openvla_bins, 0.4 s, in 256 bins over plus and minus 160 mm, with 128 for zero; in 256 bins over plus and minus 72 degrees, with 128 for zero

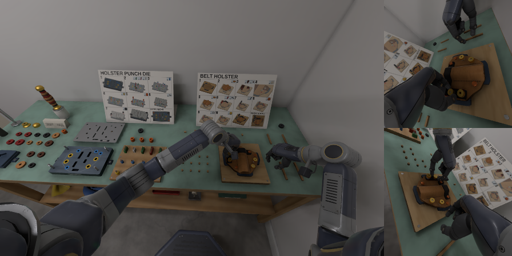R 353 155 626, 0 67 74, -57 -61 55, 12, tips 15 28 124, 15 65 125, 7 43 74, -10 40 66, -22 39 59. L 178 120 686, 1 67 74, -87 37 -33, 8, tips 21 -31 123, 16 -64 125, 7 -45 63, -10 -43 56, -22 -42 51. Base. Head 3 48. Camera 640, 0 -67 -74

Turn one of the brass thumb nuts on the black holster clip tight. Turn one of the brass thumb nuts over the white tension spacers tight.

128 128 128 128 128 128 30 128 128 128 128 128 128 128 128 128 128 128 128 128 128 128 128 129 127 129 127 127 20 128 128 128 128 128 128 128 128 128 128 128 128 128 128 128 128 128 128 128 128
